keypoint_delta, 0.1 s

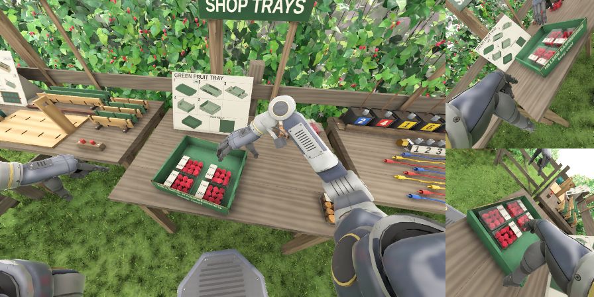R 57 448 346, 0 100 0, -100 0 -7, 96, tips 15 -21 118, 21 114 119, 4 115 120, -12 115 117, -28 113 96. L -420 417 227, 9 99 11, -63 14 -77, 72, tips 15 12 123, 15 -105 124, 6 -44 75, -10 -40 67, -22 -39 60. Base. Head -6 49. Camera 580, 0 75 66, 100 0 0

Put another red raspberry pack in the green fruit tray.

R501500501t500500500m500500500r500500500l500500500 L501500501496501496502499503t500500500i500500500m500500501r500500500l501500499 B500451545 E500500
